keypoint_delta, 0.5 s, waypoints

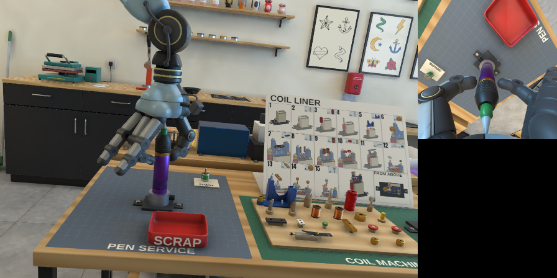R -83 225 711, 0 100 0, -69 0 -72, 40, tips 0 -33 158, 30 122 159, 0 31 160, -30 125 157. Base. Camera 334, 2 22 97, 99 -11 0

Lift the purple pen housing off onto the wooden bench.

R500500500505500463495500537t500508500i500502498m500493500r500500500 B500500500
